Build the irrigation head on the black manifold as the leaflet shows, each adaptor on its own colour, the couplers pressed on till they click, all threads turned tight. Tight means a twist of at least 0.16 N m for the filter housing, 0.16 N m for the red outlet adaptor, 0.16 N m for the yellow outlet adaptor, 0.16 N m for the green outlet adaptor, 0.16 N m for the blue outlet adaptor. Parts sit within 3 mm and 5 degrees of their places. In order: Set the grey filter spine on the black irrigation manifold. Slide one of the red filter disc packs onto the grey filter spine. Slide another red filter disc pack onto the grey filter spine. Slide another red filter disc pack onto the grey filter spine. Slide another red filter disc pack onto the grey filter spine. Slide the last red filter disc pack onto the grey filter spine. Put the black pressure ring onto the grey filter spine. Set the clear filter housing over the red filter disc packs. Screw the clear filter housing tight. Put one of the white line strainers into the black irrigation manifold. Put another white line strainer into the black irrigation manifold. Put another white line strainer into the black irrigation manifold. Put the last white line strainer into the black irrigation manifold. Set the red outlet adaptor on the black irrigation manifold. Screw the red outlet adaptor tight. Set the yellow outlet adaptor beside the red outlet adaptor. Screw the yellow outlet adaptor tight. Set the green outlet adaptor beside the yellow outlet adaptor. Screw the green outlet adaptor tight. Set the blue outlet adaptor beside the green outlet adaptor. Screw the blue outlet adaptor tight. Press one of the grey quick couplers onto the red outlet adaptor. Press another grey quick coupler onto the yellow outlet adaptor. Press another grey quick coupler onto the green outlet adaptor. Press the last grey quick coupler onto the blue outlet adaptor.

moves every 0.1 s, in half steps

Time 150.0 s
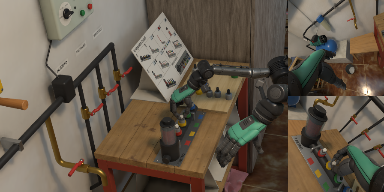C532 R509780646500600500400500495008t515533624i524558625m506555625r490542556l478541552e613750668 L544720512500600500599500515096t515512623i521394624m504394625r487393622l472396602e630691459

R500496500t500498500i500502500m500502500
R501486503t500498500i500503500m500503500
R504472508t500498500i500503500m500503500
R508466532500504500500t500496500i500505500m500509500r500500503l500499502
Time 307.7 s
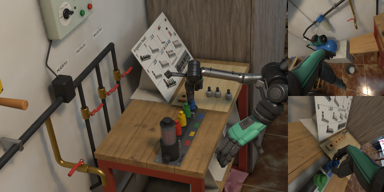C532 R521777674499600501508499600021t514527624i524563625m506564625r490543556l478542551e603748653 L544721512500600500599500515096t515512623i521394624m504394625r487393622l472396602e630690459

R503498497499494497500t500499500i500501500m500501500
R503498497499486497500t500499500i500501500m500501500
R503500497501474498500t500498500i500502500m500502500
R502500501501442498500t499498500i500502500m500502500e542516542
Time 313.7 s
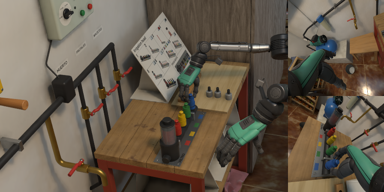C532 R521778674500600501434501425032t515523624i523570625m506570625r490540563l478540557e617735691 L544720512500600500599500515096t515512623i521394624m504394625r487393622l472396602e630690459

R498498499502390501500r500500502
R499496497500428500500m500501500r500500502l500500502
R501496498498470499500r500500502
hold
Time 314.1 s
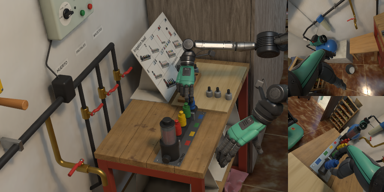C532 R521777674500600500481500402032t515523624i523570625m506570625r490540565l478540558e603729687 L543721512500600500599500515096t515512623i521394624m504394625r487393622l472396602e630690459

Rl501499501
Rt500503500i500497500m500498500
R499500502500504500500t500505500i500495500m500492500
R501500503500508500500t500505500i500495500m500490500
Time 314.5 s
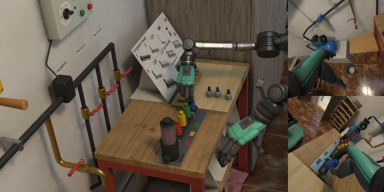C532 R521777674500600500481500402028t515525624i523568626m506568625r490540566l479539560e603729687 L544720512500600500599500515096t515512623i521394624m504394625r487393622l472396602e630690459

R501500503500514500500t500499500i500495500m500496500
R502500501500524500500t500504499i500497499
R501500503501558498500t501513497i499495498m500496498r500500498l500501498
R501500503498594499500t502521494i499492497m500492496r500500497l500500497
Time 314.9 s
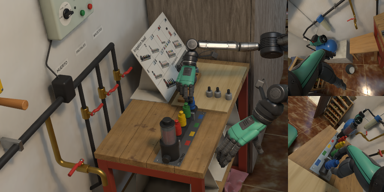C532 R521778674500600501460501408023t515527624i524566625m506566626r490540566l479539559e609731689 L544721512500600500599500515096t515512623i521394624m504394625r487393622l472396602e630690459

R502500501497612501500t503521494i499490497m499490496l501500497
R502498501497616501500i498489497m499489496r500500497l501500497e579530515
R501498498496616501500r500500497
R501498498496618501500i498488497r500500497l500500498
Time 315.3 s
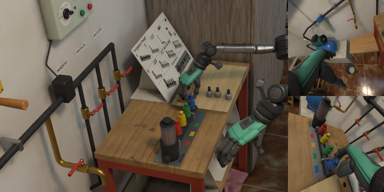C532 R522778674501600501406501466021t515529624i524566625m506565625r490540562l479539555e625738692 L544721512500600500599500515096t515512623i521394624m504394625r487393622l472396602e630690459

R501498498496618501500r500500497l500500498
R501500498498618499500
R501500498498618499500i498489497r500501497l500501498
R499500497499618497500
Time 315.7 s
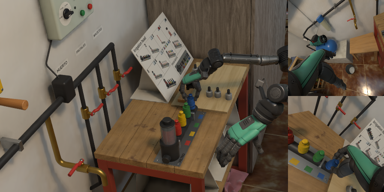C532 R522778674500600500408500538021t515529624i524565626m506565625r491540559l479539554e625747682 L544720512500600500599500515096t515512623i521394624m504394625r487393622l472396602e630690459

R499500497499618497500
R499500497499618497500r499501498l500501499
R501500498499620497500
R501500498499612497500t503521493m500491496l500501499
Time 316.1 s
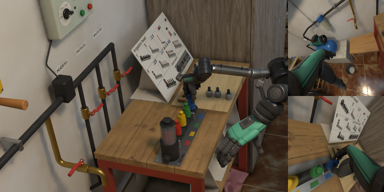C532 R522778674499600500466500594021t515528624i524564625m506564625r490541557l479541552e610749663 L544720512500600500599500515096t515512623i521394624m504394625r487393622l472396602e630690459

R499500496499572496500
Ri499491497r500502499
hold
R501500498500500500500t502515496i499494498m500494498
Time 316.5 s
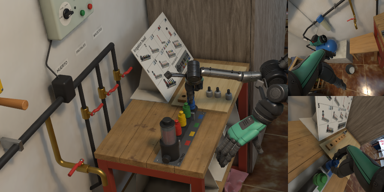C532 R522778674500600500508500600021t515528624i524564625m506564625r490543556l478542551e602747656 L544720512500600500599500515096t515512623i521394624m504394625r487393622l472396602e630690459

R501500498
Rm500493498
Rt502514496i499492498
hold
Rt501507498i499496499m500496499
R500500500500496500500t499500500i499500500m500499500
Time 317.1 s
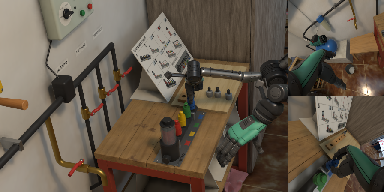C532 R522778674500600501508499600023t515528624i524566625m506565625r490543556l478542551e602747656 L544720512500600500599500515096t515512623i521394624m504394625r487393622l472396602e630690459

R500500500500490500500t500499500i500501500m500501500
R500500500498484499500t500499500i500502500m500502500
R500500500498460499500t500498500i500502500m500503500
R499500502500422500500t500497500i500503500m500503500e557516556
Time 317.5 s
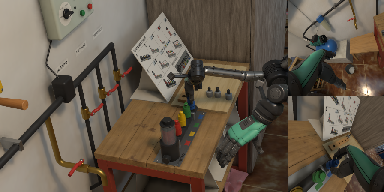C532 R521778674500600500487501599027t515526624i524568626m506568625r490543556l478542551e605748659 L544721512500600500599500515096t515512623i521394624m504394625r487393622l472396602e630690459

R501498503500394500500t500497500m500503500
R503498503500384500500r500498502l500499501
R501498503500382500500r500499504l500499503
R499498502500382500500r500498507l500499503e561474587
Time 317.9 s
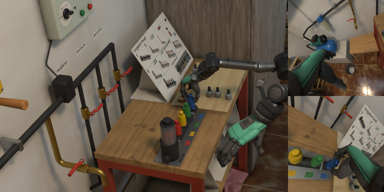C532 R522778674502600499425502566032t515523624i524570626m506570625r490542558l478541552e620749675 L544720512500600500599500515096t515512623i521394624m504394625r487393622l472396602e630690459

R497496501499382502500l501499505
R499496502499384502500r500500504
R499496502501384503500r500500502l500500503
R499496504501384504500r500500502l500500502
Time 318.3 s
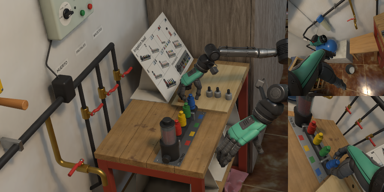C532 R522778674503600502403503478032t515523624i524570626m506571625r490541564l478540557e625740690 L544720512500600500599500515096t515512623i521394624m504394625r487393622l472396602e630690459

R499498504499384504500l500500502
R499498504499384502500r500500502e439472498
R497498503499382502500r500499501
R497498501497382501500r500499501l501499501
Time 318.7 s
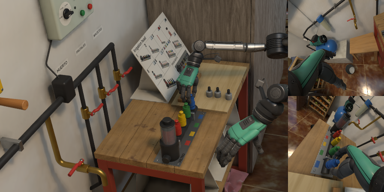C532 R522778674501600502451502413032t515523624i524570626m506571625r490540566l478540559e614733691 L544720512500600500599500515096t515512623i521394624m504394625r487393622l472396602e630690459

R500496500497406501500
R501494498497450501500
hold
hold
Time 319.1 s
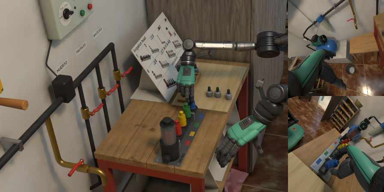C532 R522778674500600500482500402032t515523624i524570626m506571625r490540566l479539560e604729687 L544720512500600500599500515096t515512623i521394624m504394625r487393622l472396602e630690459

hold
R499500502500504500500t500505500i500494500m500494500
R497500501500508500500t500510500m500490500
R500500500501514498500t500505500i500494500m500495500
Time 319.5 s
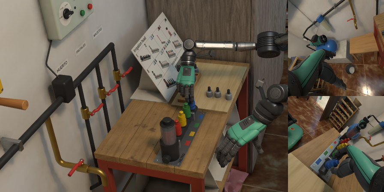C532 R521778674500600500478500402024t515527625i524567626m506566626r490540566l479539560e604729687 L544721512500600500599500515096t515512623i521394624m504394625r487393622l472396602e630690459

R500500500500524500500t500500499i499497499m500499499
R501500503500558500500t501508497i499494498m500496497r500500499l500500499
R501500503498594499500t503517495i498491497m500492497r500500497l500500497
R501500503496614501500t503520495i498489497m500491497l501500497
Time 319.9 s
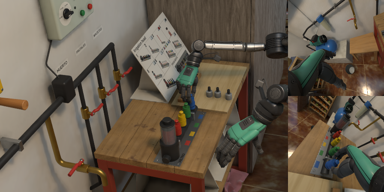C532 R521778674501600501443501418023t514528624i524566626m506565625r490540565l479539559e614733691 L544721512500600500599500515096t515512623i521394624m504394625r487393622l472396602e630690459

R502498501496616501500t503520494i498488496m500490496r500500497
R503498499497614501500i498487496r500500497l501501497e559528500
R501498498497612501500
R501498496497614501500r500500497l500500498
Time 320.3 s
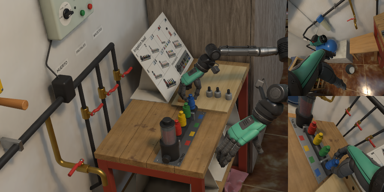C532 R521778674500600500400500495021t514529624i525566625m507564625r490540561l479540555e627739692 L544720512500600500599500515096t515512623i521394624m504394625r487393622l472396602e630690459

R501498498498616499500m499491497r500500497l500500498
R501498498499618497500
R499500497499620497500
R499500497501620498500t504520494m500492497r500501498l500501498
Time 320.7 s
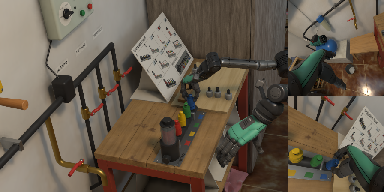C532 R522778674500600499430500571021t514528624i524565625m506564625r490540559l479540553e622748678 L544720512500600500599500515096t515512623i521394624m504394625r487393622l472396602e630690459

R499500497501618498500
R499500497499618497500
R499500496499614497500i498489497r499501499l500501499
R499500496499576497500
